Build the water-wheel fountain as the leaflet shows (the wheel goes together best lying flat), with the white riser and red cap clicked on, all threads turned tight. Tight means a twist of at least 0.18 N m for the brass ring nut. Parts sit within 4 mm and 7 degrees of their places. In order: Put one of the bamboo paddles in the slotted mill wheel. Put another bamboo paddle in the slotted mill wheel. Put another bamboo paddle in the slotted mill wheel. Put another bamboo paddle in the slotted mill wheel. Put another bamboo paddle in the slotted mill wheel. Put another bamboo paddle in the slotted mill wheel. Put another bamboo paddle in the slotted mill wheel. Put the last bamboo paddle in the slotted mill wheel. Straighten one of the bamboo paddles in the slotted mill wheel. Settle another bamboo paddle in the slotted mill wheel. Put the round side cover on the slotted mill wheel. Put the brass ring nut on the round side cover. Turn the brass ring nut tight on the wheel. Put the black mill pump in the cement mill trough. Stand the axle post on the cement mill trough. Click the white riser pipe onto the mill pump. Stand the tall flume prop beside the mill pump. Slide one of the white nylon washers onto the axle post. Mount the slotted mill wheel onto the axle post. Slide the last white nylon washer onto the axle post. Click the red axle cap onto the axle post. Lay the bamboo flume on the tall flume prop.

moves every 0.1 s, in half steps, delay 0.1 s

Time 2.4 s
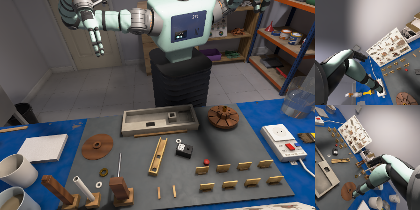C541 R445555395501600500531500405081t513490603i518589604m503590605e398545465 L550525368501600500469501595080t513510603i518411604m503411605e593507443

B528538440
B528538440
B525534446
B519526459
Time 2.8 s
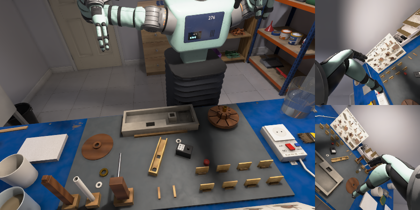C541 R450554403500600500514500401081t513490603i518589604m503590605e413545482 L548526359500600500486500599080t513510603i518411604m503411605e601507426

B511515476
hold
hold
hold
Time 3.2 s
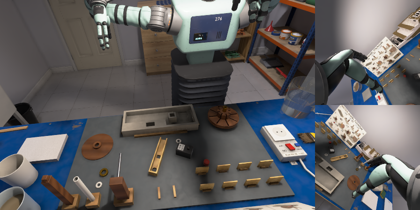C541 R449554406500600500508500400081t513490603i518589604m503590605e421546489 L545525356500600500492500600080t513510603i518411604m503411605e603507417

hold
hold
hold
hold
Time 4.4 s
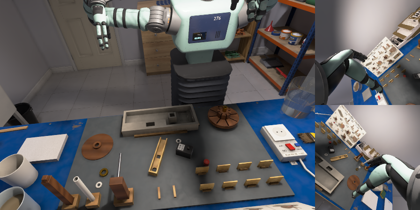C541 R449554406500600500508500400081t513490603i518589604m503590605e419550485 L545525356500600500492500600080t513510603i518411604m503411605e603507417

Re495536465
Re496536463
Re498534462
Re501532462 Le496502499
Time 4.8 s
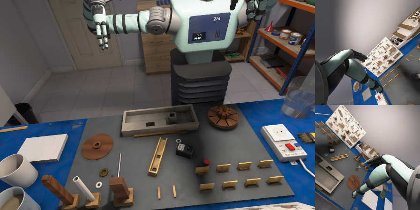C541 R449555407500600500508500400081t513490603i518589604m503590605e418558478 L544525356500600500492500600080t513510603i518411604m503411605e603507417

R507502498t500505501i500495501m500494500e502526466 L506504502t500495501i500505501m500506500
R516512490t500511501i500489501m500489500 L513522500t500489501i500511501m500511500
R534528474t500511501i500488501m500488500 L524546493t500489501i500512501m500512500
R554548456t500512500i500489500m500488500 L536576488t500488500i500511500m500512500
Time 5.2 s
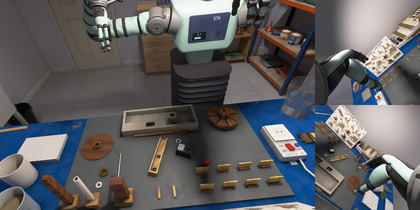C541 R451557404500600500508500400071t513497605i518580606m503582605e419564471 L546529356500600500492501600071t513503605i518420606m503419605e605507416

R566562443t500511500i500489500m500488500 L545598483t500489500i500511500m500512500
R573570436t500512500i500489500m500488500 L549608481t500488500i500511500m500512500
R575574435t500512500i500489500m500488500 L548610483t500488500i500511500m500512500
R573574436t500511500i500488500m500488500 L547610484t500489500i500512500m500512500
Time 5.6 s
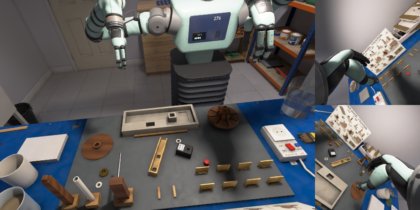C541 R465572391500600501508501400043t513511605i518567606m503567605e419562464 L555552351500600499492501600043t513489605i518433606m504433605e618516411

R572572438t500510500i500489500m500489500 L547610484t500490500i500511500m500511500
R572572438t500509500i500494500m500495500e523534410 L550612484t500491500i500506500m500505500e525536489
R572572435t500504500i500496500m500496500e535602391 L550612484t500496500i500504500m500504500e540568486
R577574431t500500499i500497500m500499500e551602394 L547610481t500500499m500501500
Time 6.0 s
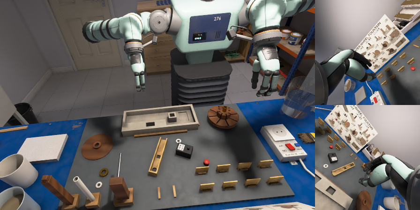C541 R481589377500600501508501400020t513523605i518555606m503556605e422558449 L566577347501600500492500600020t513477605i518445606m504444605e628527408

R580574431t500504499i500495499m500497499e559590409 L551610479t500496498i500505498m500503499
R579574436t500502500i500500499m500499500e568588421 L550612484t500498500i500501500m500501500
R578572437t500503499i500499499e573582433 L548610485t500498500i500502500m500501500
R576574436t500500501i500502500e578574443 L550610484t500495499i500503499m500502499
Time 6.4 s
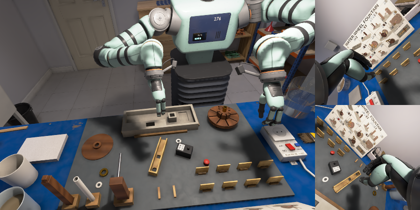C541 R495604363500600501508501400015t513525604i518552605m504553605e434578428 L575600343500600500492500600015t513475604i518448605m504447605e637545406

R573576436e582566451 L548610483t500500501i500499500m500499500
R573574436 L548610483m500499500
R573574433 L544606484t500502501
R573576433 L540600486t500501500
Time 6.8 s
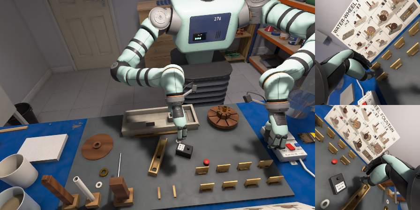C541 R513623346500600501508501400016t513525605i518553605m503554605e452592417 L586628338500600500492500600015t513474605i518447605m504446605e641560407

R571574439 L529582490
R564570444 L514554496
R546560460 L504528501e488516498
R521548484 L500510503
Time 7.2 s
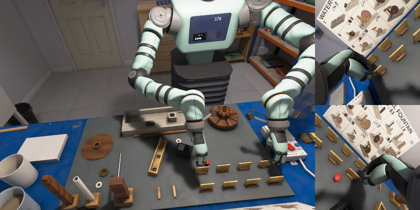C541 R528639333500600501508501400016t513525605i518553605m503554605e471598409 L592644336500600500492500600016t513475605i518447605m504446605e640572408

R504530498
R497514503
hold
hold
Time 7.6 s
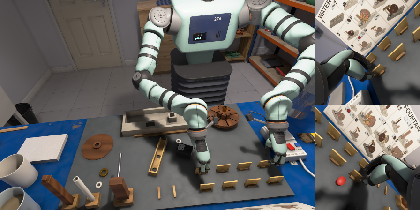C541 R529645331500600500508500400016t513525605i518553605m503554605e476600409 L591645336500600500492500600016t513475605i518447605m504446605e640572408

hold
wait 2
R500494503 L501494506
hold
hold
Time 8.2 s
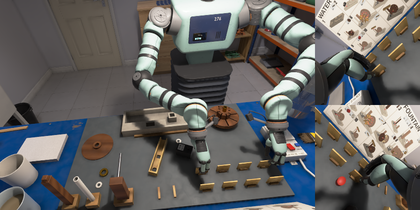C541 R529645331500600500508500400016t513525605i518553605m503554605e475600409 L591645336500600500492500600016t513475605i518447605m504446605e640572408

R500496503
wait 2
R500506503
R499516502
R499520502
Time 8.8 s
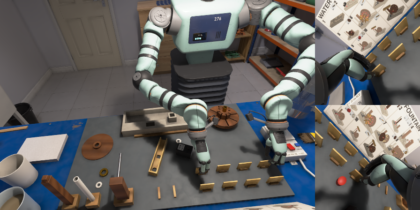C541 R529646331500600500508500400016t513525605i518553605m503554605e476600409 L591645336500600500492500600016t513475605i518447605m504446605e640572408

R500520503
R500512503
hold
hold
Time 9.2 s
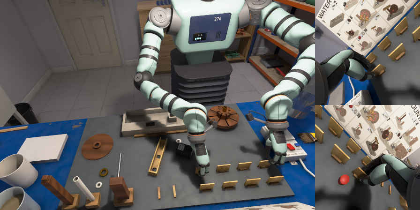C541 R529650331500600500508500400016t513525605i518553605m503554605e477601410 L591645336500600500492500600016t513475605i518447605m504446605e640572408

hold
Rt500507500i500496501m500495500
hold
Rt500507499i500495500m500494500
Rt500507499i500493499m500494499
Ri500493500m500494500
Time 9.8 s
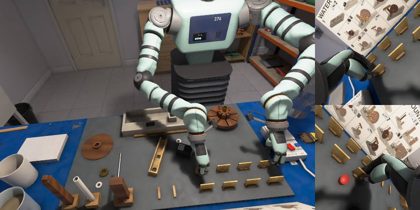C541 R529650331500600500508500400005t513531605i518550606m503549606e477601410 L591645336500600500492500600016t513475605i518447605m504446605e640572408

Rt500501500i500494500m500499500
Rt500504498i500498498m500499499
Rt501509496i499496497m500498498
Rt501513495i499495497m500497498
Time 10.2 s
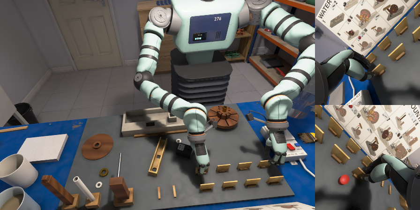C541 R529650331500600500508500400001t513532605i518546606m503546606e477601410 L591645336500600500492500600016t513475605i518447605m504446605e640572408

hold
Rt501510496i500493497m500496498
R499496502500502500500t501510497
hold
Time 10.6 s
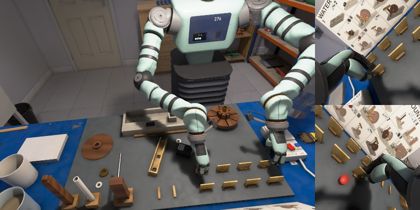C541 R529650331500600500508500400000t513534604i518546605m503546605e477601410 L591645336500600500492500600016t513475605i518447605m504446605e640572408

R500496503
R500490503500498500500
R500476503
R504458508500496500500
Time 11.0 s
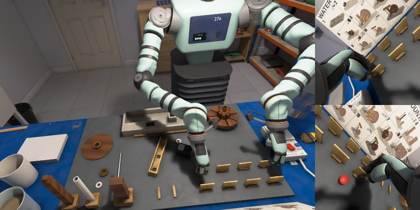C541 R529649331500600500508500400000t513534604i518546605m503546605e476601410 L591645336500600500492500600016t513475605i518447605m504446605e640572408

R511444522500488500500
R523444545500478500500e473486501
R539458576500468500500
R551470599500462500500
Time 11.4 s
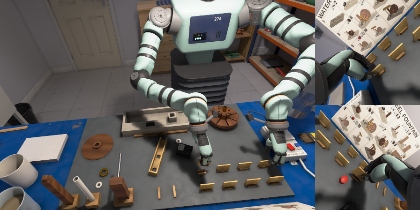C541 R532639336500600500517500401000t513534604i518546605m503546605e472599410 L591645336500600500492500600016t513475605i518447605m504446605e640572408

R556474605502460501500
R556474605503460500500
R557474607503460500500
R556476605503462500500
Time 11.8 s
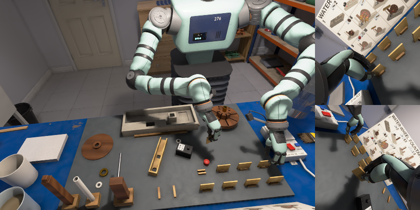C541 R543633358500600499545499411000t513534604i518546605m503546605e467601413 L591645336500600500492500600016t513475605i518447605m504446605e640572408

R556474605503462500500
R554476601503462500500
R548482589503466500500
R533492564503476500500
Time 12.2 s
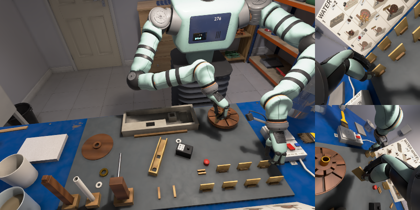C541 R555628380500600499568500427000t513534604i518546605m503546605e469602413 L591645336500600500492500600016t513475605i518447605m504446605e640572408

R516504531501488498500
R505512509 L499496502
R500510503
R500506503
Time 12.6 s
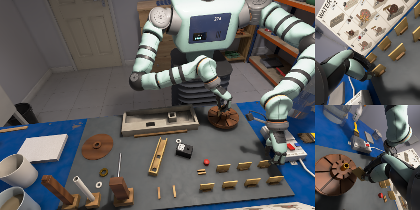C541 R560629388500600500576500435000t513534604i518546605m503546605e470603414 L591645336500600500492500600016t513475605i518447605m504446605e640572408

R500502503
hold
hold
R499504502497498503500 L500508500500502500500
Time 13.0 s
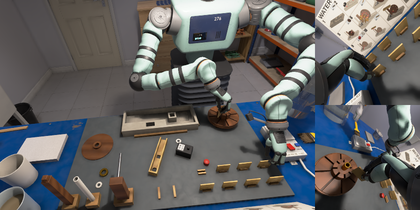C541 R560630388500600500576500435000t513534604i518546605m503546605e470604414 L591645336500600500492500600016t513475605i518447605m504446605e640571408

R497512503495496503500 L501518498
R497514503495496503500 L500520500502502501500
R500512503496498502500 L502518501
R500510503 L500510503
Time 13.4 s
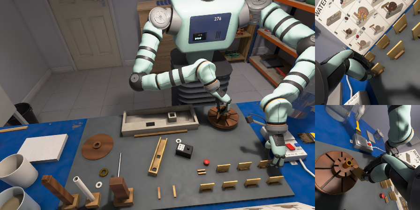C541 R559633388498600497577500436000t513534604i518546605m503546605e470605415 L592648336500600501493499600016t513475605i518447605m504446605e638574408

R500508503
hold
hold
R499498502
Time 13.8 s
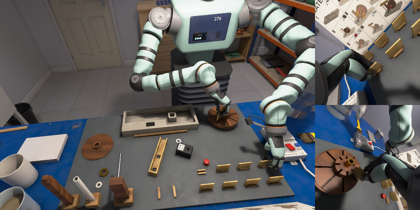C541 R559635388498600497577499436000t513534604i518546605m503546605e470606416 L592650336500600501494499600016t513475605i518447605m504446605e638575408

hold
R500498503 Lt500497500i500503500m500502500
R500508503 Lt500494500i500505500m500504500
R502518504 Li500505500m500504500
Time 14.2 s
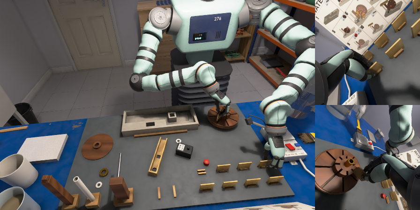C541 R559635388498600497577499436000t513534604i518546605m503546605e470606416 L592650336500600501494499600015t513475605i518447605m504447605e638575408

R503520505 Lt500495500i500506500m500505500
R504520508 Lt500495500i500506500m500505500
R504518508 Lt500495500i500506500m500505500
R502516504 Lt500500499i500502499m500505500
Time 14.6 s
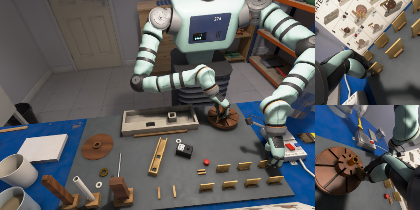C541 R560640389498600497577499436000t513534604i518546605m503546605e470608418 L592650336500600501494499600003t513469605i518454606m504452605e638575408

R499516502 Lt500497499i500504499m500500499
R499516502 Lt501492497i499505498m500500499
Lt501487496i499507497m500501499
Lt501486496i499509497m500503499
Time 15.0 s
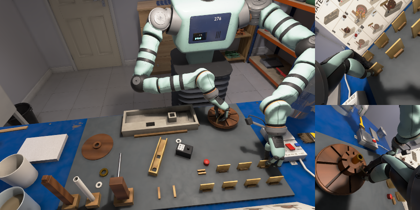C541 R560644389498600497577499436000t513534604i518546605m503546605e471610420 L592650336500600501494499600001t513468605i518455606m503454605e638575408

hold
Lt501488496i499510496m500504498
Rt501508497i499495498m501497499
Rt500503499i500498499m500499499
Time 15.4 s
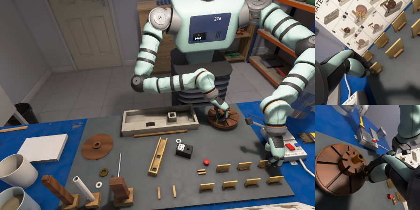C541 R560644389498600497577499436000t513534604i518546605m503546605e471610420 L592650336500600501494499600000t513467605i518455606m503454605e638575408

R499498502t500499500i500501500m500501500
R497498500t500499500i500501500
R497494500t500498500i500502500m500502500 L502494501
R499478502t500498500i500502500m500503500 L500480503
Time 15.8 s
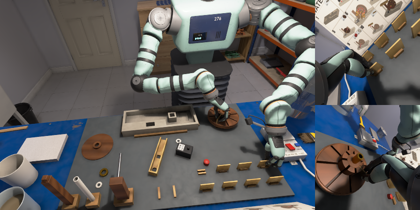C541 R560644389498600497577499436003t513532605i518548605m503547605e470610420 L592650336500600501494499600000t512467605i517455606m503454605e638575408

R494462501t500494500i500506500m500506500 L500466510500506500500
R466456490500506500500t500494500 L505458538500532500500
R438458472500512500500i500503500 L510456570500558500500
R441472433500528500500 L505458592500576500500e580450535
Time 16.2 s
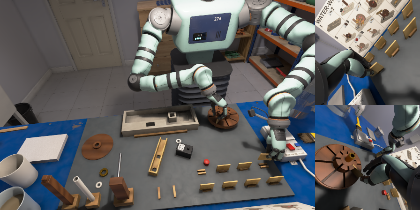C541 R555637387498600496575499434014t512527605i518553605m503553605e468607418 L592643341500600500510500599000t512467605i517455606m503454605e644571409

R457486398501542498500 L493460603500588500500e566442533
R470494379501548498500 L478462606503592500500
R477498374501552498500 L460464602504592501500
R488504373500552497500 L438464597504590501500
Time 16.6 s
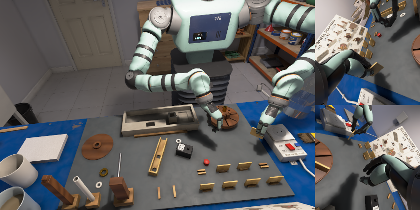C541 R546634365499600499551500414015t512526605i518553605m503554605e466602416 L589635363501600499569500573000t512467605i517455606m503454605e659559417

R501510376500552497500 L424462593503586500500
R518520387498550499500 L419468586503578500500
R530528403497544500500 L425476575502566501500
R524532442497526500500 L451492547502542501500
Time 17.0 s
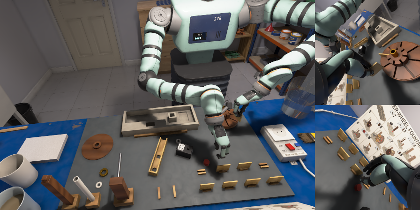C541 R547638338500600501516501401015t512526605i518553605m503554605e481600408 L573628381501600499598499520000t512467605i517455606m503454605e656552415

R512532482497510500500 L481508520
R503520500 L494512508502504501500
L496506505
L497502503
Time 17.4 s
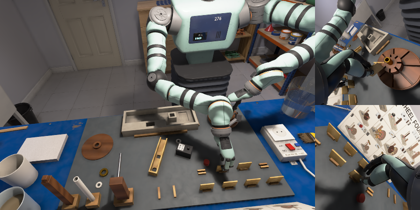C541 R549644333500600501508501400015t512526605i518553605m503554605e491599406 L569630385501600500600499507000t512467605i517455606m503454605e653556413

R500498503
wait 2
L500498503
hold
R499498502 L499498502
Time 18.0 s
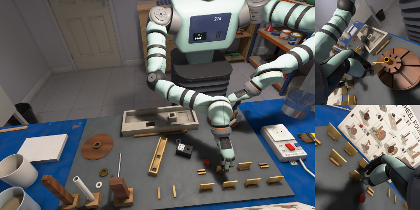C541 R549644333500600500508500400015t512526605i518553605m503554605e491600406 L569630386501600500600499507000t512467605i517455606m503454605e653556413

R499508502 L497504500502496501500
R499518502 L497510497502494501500
R499522502e501500498 L498510499502496501500
R499518502e501498498 L499510502
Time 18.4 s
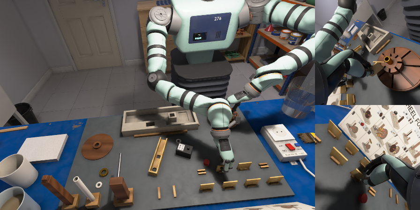C541 R549648333500600500508500400015t512526605i518553605m503554605e492600406 L569632385500600501600500510000t512467605i517455606m503454605e652557412

R499510502 L499508502500498500500
L499506502
hold
hold
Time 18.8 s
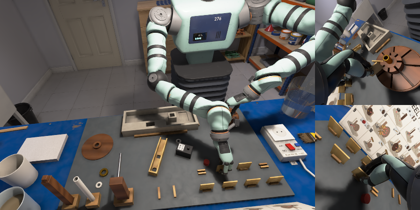C541 R549650333500600500508500400015t512526605i518553605m503554605e492600406 L569634385500600501599500511000t512467605i517455606m503454605e652559412

hold
Rt500506500i500496500m500495500 L499510504
L499520504
Rt500506500i500496500m500495500 L498522509
Rt500505500i500495500m500495500 L498518512
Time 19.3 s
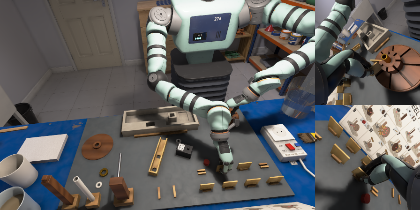C541 R549650333500600500508500400011t512528605i518551605m503551605e492600406 L569636385500600501599500511000t512467605i517455606m503454605e652561412

Rt500505500m500495500 L501516508
Rt500505500i500495500m500495500 L499516504
Rt500503499i499499499m501499499 L499516502
Rt501507497i499497498m501498498 L499514502
